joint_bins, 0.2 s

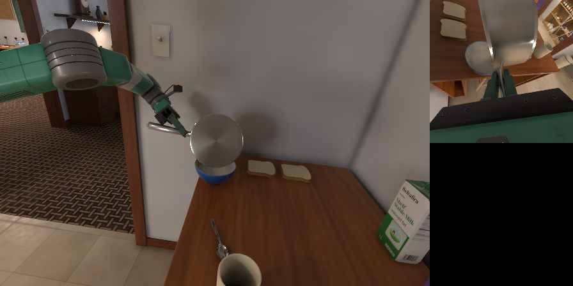R joints -11 109 -113 90 65 -103 -95, 502 337 172, 72 -41 -56, -4 -83 55, 12. Torso joints 307. Base. Camera 672 -345 477, -8 90 -43, 99 12 7

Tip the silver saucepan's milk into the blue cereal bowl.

158 133 145 159 122 148 158 0 127 128 128 128
